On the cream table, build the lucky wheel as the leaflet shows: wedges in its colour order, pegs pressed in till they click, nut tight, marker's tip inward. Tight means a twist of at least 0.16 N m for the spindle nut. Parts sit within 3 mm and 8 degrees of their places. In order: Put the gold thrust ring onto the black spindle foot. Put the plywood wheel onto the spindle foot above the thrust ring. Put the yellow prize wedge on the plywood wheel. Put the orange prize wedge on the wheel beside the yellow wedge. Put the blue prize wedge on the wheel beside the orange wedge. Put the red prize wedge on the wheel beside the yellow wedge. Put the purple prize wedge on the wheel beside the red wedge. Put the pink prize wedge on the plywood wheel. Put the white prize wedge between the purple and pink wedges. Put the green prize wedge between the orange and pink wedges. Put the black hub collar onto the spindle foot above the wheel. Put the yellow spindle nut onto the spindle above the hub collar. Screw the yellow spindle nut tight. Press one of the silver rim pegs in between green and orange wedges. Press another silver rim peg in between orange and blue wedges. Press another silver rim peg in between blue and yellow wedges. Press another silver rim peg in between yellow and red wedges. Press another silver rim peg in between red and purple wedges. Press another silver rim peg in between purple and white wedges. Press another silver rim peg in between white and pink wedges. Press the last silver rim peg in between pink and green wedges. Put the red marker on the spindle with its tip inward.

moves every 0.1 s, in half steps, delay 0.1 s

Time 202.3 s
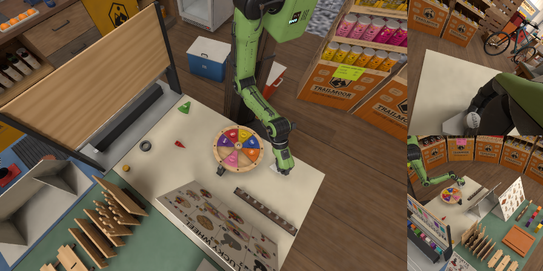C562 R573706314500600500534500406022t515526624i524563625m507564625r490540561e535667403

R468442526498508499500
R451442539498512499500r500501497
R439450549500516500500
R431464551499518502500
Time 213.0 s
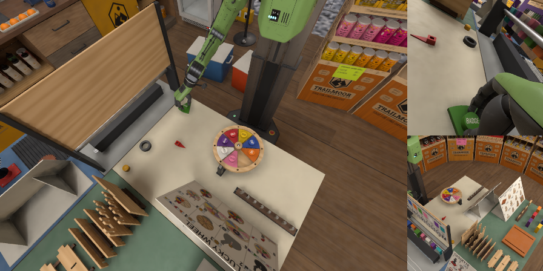C562 R457707405500600500412500452023t515524625i524563626m507563626r490540566e507658486

R499498498r500500497
R499484498498502501500t502513497i499492498m499495498r500500497
R501466493r500500497
R503454468501498502500
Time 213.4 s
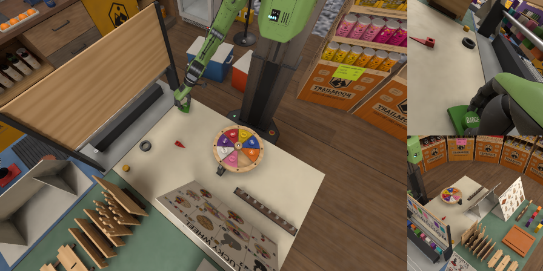C562 R457703404499600500412499452022t514526625i525563626m506563625r490541561e506657486

R506446439500494500500t502513497i498491497r500500497
R509444422502490499500
R509448415502486499500r500501497
R508454422499486498500t502514496
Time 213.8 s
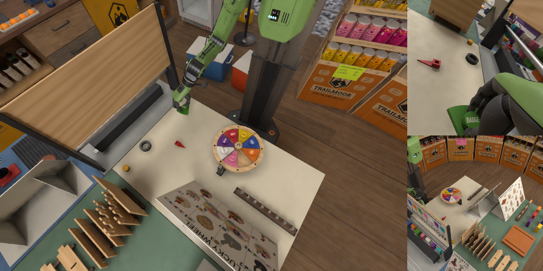C562 R458692389500600500416500446022t514526625i525563626m506562625r490541558e506662469

R508462438499488498500i498490497r500501498
R506472458500490500500r500501499
R503482472500494500500m500495498r500501499
R503492486t502515496r500501499
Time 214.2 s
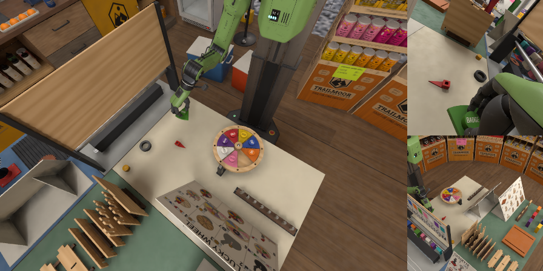C562 R459686379500600500420500441022t514526624i525563626m506562625r490542556e506664458

hold
hold
Rt503516496i498489497m500494498 B500500501
B500500507
B500500517
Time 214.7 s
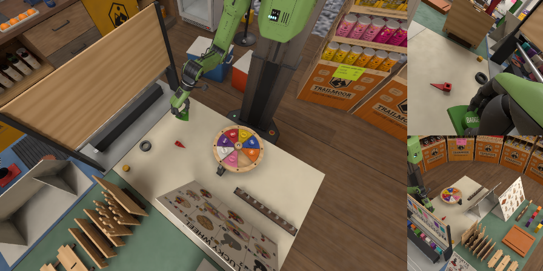C562 R460685378500600500420500440021t515526624i525563626m506562625r490543556e506664456

B500500530
R501500497500498500500 B500500542
B500500553
B500500561
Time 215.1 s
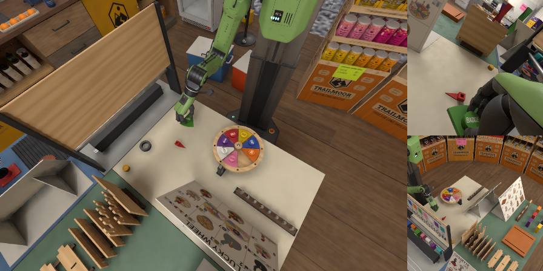C562 R467685366500600500427500432021t515526624i525563626m506562625r490543556e506664450

B500500568
R502498500 B500500573
B500500576
B500500577
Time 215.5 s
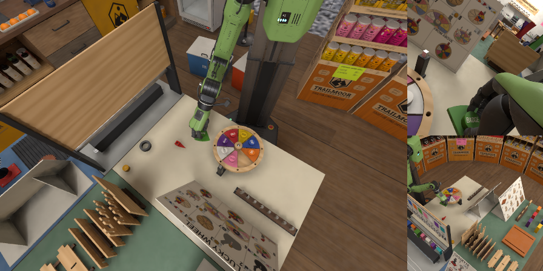C562 R486685345500600500443500418021t515526624i525563626m506562625r490543556e507664436

B500500576
R500500500 B500500573
B500500568
B500500560
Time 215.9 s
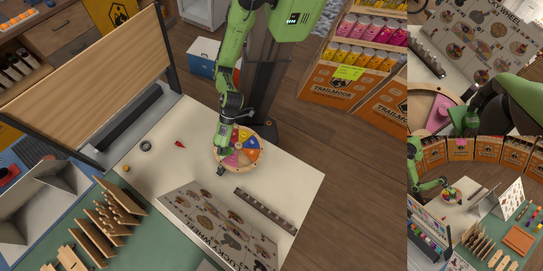C562 R511685328500600500462500407021t515526624i525563626m506562625r490543556e511664420

B500500552
B500500542
B500500530
R499500502 B500500517
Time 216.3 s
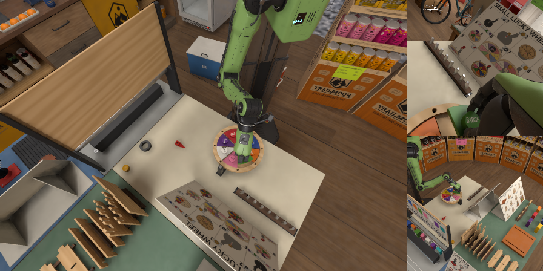C562 R530685319500600500476500403021t515526624i525563626m506562625r490543556e516664410

R498500501
R498500501
hold
R500500500500500500500
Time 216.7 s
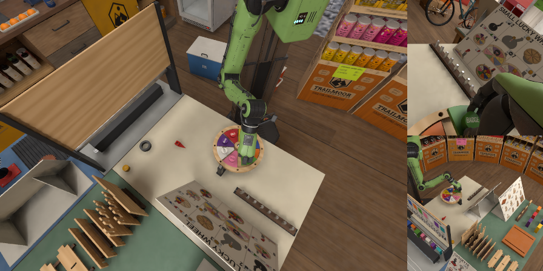C562 R532685319500600500478500402021t515526624i525563626m506562625r490543556e517664409

hold
hold
R498508501499502498500
R494516500499506498500
R492522500499508496500
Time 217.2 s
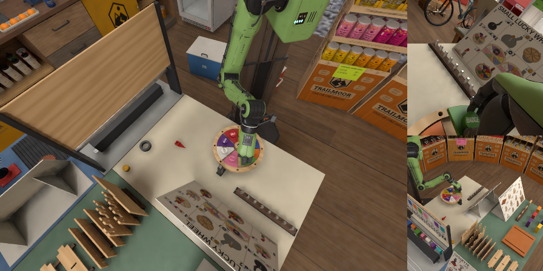C562 R531687319501600500476500403021t515526624i525563626m506562625r490543556e516664410

R494524500497508495500
R494524505
R496524507
R498524506500500500500
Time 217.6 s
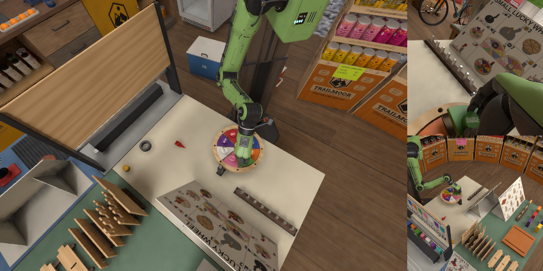C562 R530692319504600498473499404021t515526624i525563626m506562625r490543556e515664412

R499522502501500498500
R500518500t502516496i497488496m500495498
R501514498
R501512498
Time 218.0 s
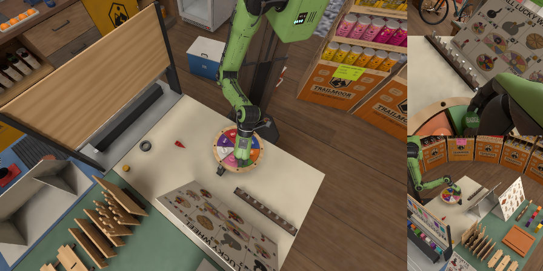C562 R530696320504600499473500404021t515526624i524563626m506562625r490543556e515664414

R501512498
R500508500
hold
hold
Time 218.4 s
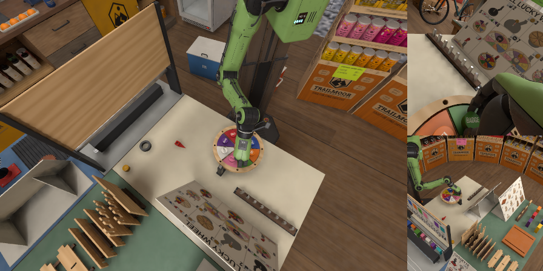C562 R530698319505600499473500404021t515526624i524563626m506562625r490543556e515664414

Rt501508498i499494498m500498499
Rt501500500i500499500m500499500
R502498501t500499500i500502500m500502500
R502496501t500498500i500503500m500503500
R500482500500502500500t500497500i500504500m500504500
R499470502504502501500t500493499i500510499m500509500r500499503
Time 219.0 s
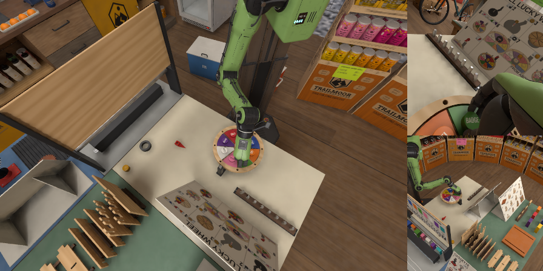C562 R530697319505600499473500404027t515523625i524566626m506564625r490543556e515664414

R500470506513502504500t500487499i499516499m500516500r500498506
R501476511523500507500t500491500r500498507
R502482513529494509500i500507500r500499506
R502488513532490512500i500501500r500499504
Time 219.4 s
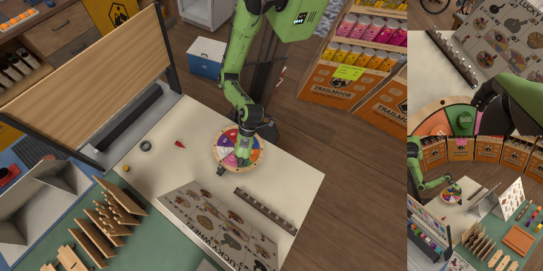C562 R529691322501599510472510404053t515512624i523581625m506580625r490541562e516664409

R502494513531486509500r500500503
R502496513529484509500t500501500
R501496511523486507500
R502496509517486505500
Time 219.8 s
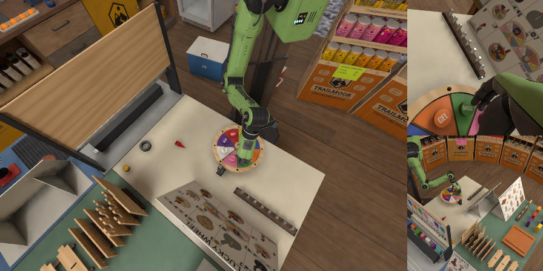C562 R530690325492595531481529406054t515512624i524581625m506581625r490540566e520663400

R500498506511488503500
R501500504508492502500
R501508502506494502500
R499514502502496501500
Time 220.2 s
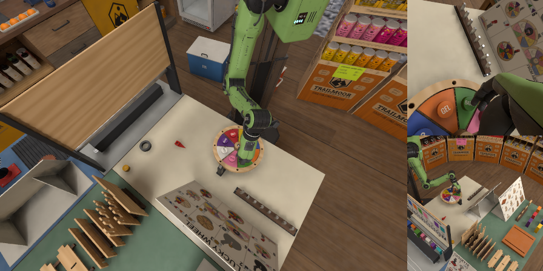C562 R530690327487592538487536408054t515512624i524581625m506581625r490541566e522662397

R500516500
R501512502500498500500
R514508508501498498500
R526508516502496494500
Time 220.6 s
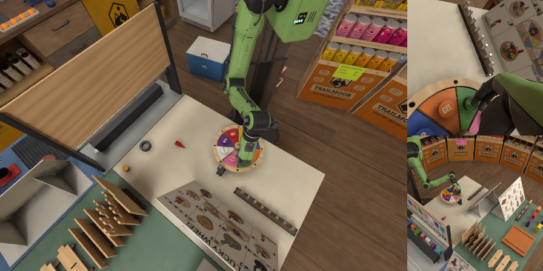C562 R530692327486592538489536407053t515512624i523580625m506581625r490541566e522663398

R537506530502496492500
R539506543502496492500i501502501
R534506554502496492500i501502501
R526506560504496495500i502503501
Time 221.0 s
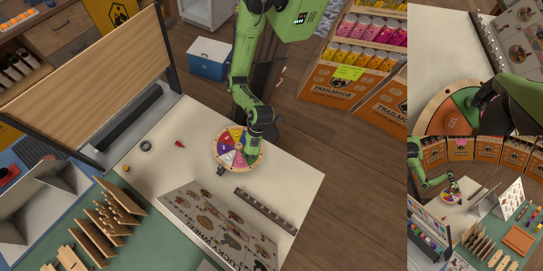C562 R538692333491592537494536407053t515512624i523579625m506581625r490541566e526665403

R515506563503496497500
R506506558502496499500i501504500
R501506546i501504500
R498504533i501504500
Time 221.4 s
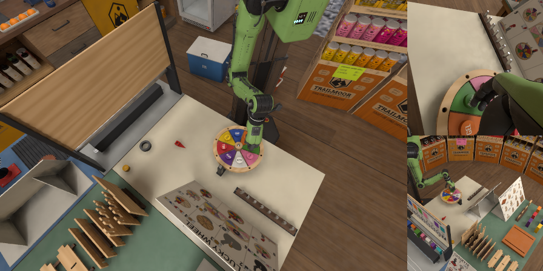C562 R540692345492593536497536407053t515512624i524580625m506581625r490541566e527667414

R499496518i501504500
R500490508
R500484500
R501484498502500501500i500499500
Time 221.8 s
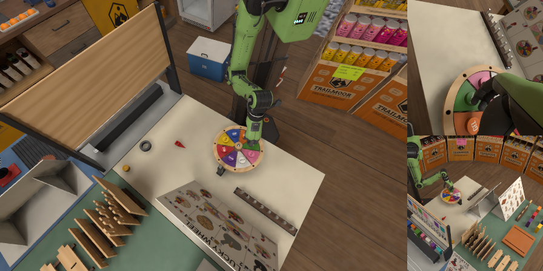C562 R540690348491592538497537407055t515512624i525584625m506581625r490541566e527667417

R500490500i499498500
hold
Ri499498500
Ri500499500
R500498500t500496500i500504500m500505500
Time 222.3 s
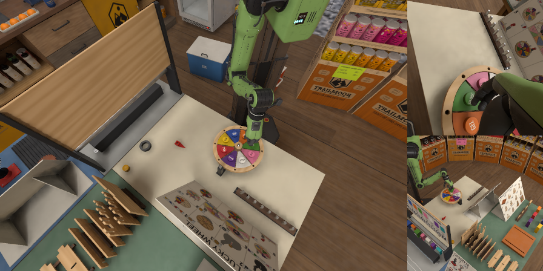C562 R540689348491592538497538408054t515512624i523582625m506581625r490541566e527667416

R502490501500498500500t500488500i500512500m500513500
R502484501
R500482500498498501500m500507500
R500484500498498501500
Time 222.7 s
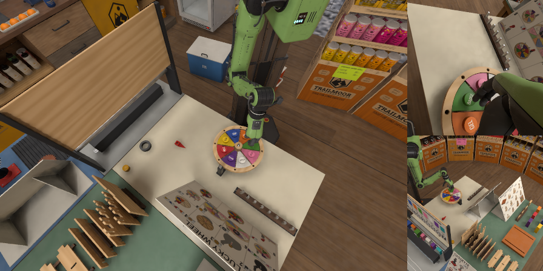C562 R540686348491592537498537407077t515501624i524593625m506593625r490541566e527667415

hold
R500498500500498500500
hold
hold
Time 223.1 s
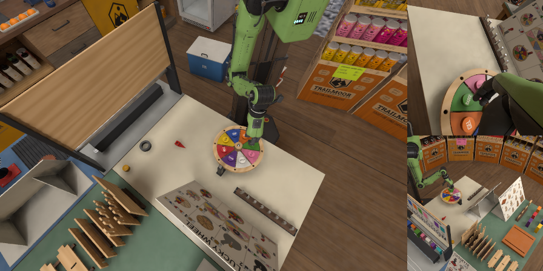C562 R540685348490592537499537407078t515500624i524593625m506593625r490541566e527667414

hold
B500500492
B500500477
B500500459
B500500446
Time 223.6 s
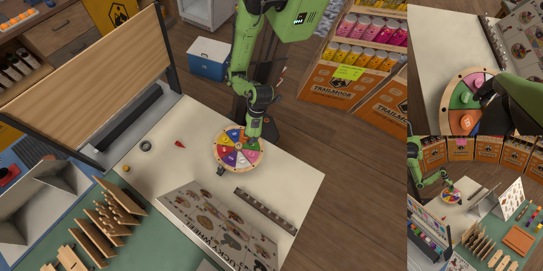C562 R536685350491592537495537407078t515500624i524593625m506593625r490541566e525667417

R498498501500502500500 B500500437
B500500432
B500500430
B500500434
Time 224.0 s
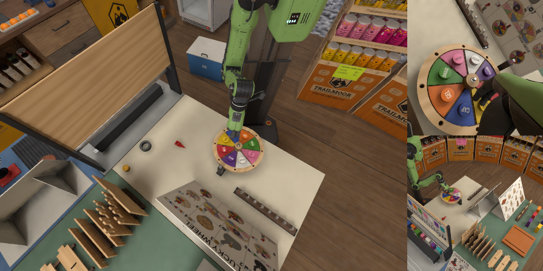C562 R520685358498592538479537409078t515500624i524593625m506593625r490541566e521667425

B500500442
B500500455
B500500469
R502500498 B500500486
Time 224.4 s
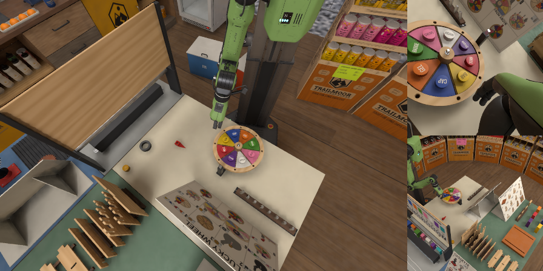C562 R505685370505592538464537415078t515500624i524593625m506593625r490541566e518667435

R502500498500498500500
hold
hold
hold
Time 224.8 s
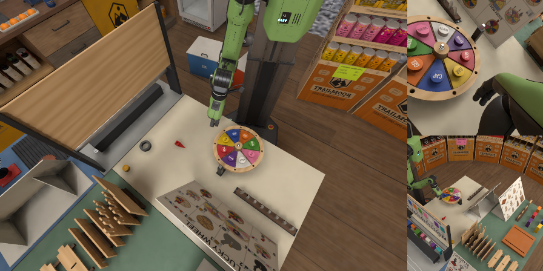C562 R504685371505592538462537415078t515500624i524593625m506593625r490541566e518667436

hold
R492502497500506502500
R479504494498514502500
R463506490497522504500
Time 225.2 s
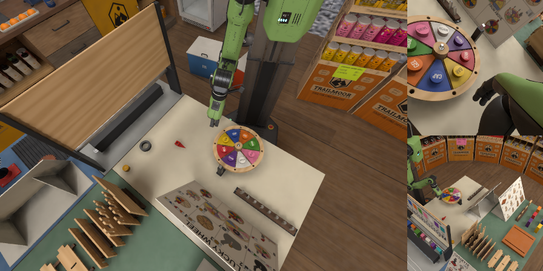C562 R503685371506592538461537416078t515500624i524593625m506593625r490541566e518666436

R450508488495530507500
R442508485495534509500
R438510483493534509500
R433510482493534509500
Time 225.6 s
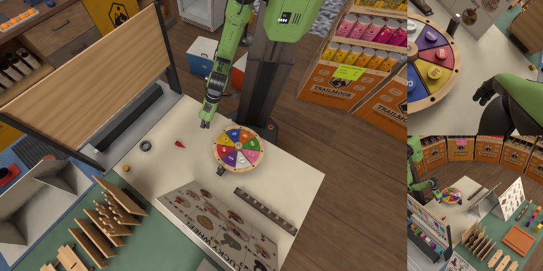C562 R493686368509594534442532425078t515500624i524593625m506593625r490541566e510665436

R429510482493536509500
R423510481491536509500
R419512479491534509500
R413514478491534509500
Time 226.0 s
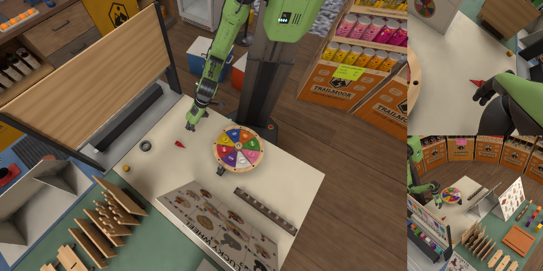C562 R476689363511596524421523444078t515500624i524593625m506593625r490541566e498661435

R405514477489534509500
R400514476489530511500
R398516474489528509500
R396516474491524509500
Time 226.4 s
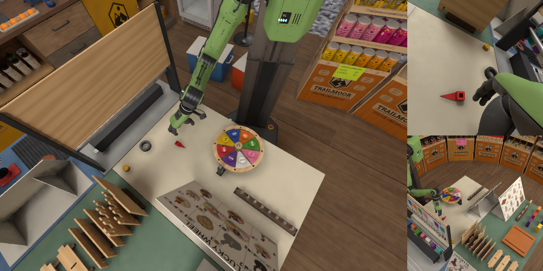C562 R456693358509598515408514464078t515500624i524593625m506593625r490541566e488656430

R396516474491520509500
R396514474491514509500
R398514474491510507500
R398514474491508507500
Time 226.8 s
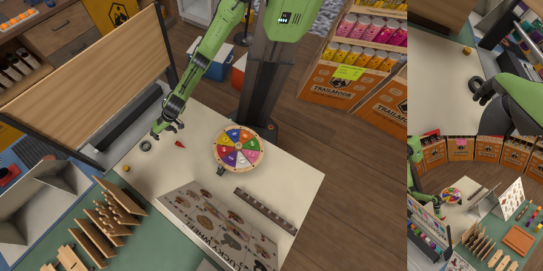C562 R436696352506599509403508475078t515500624i524593625m506593625r490541566e483651424

R400516476491504507500
R415512480491500507500
R434508484493496507500
R457506491
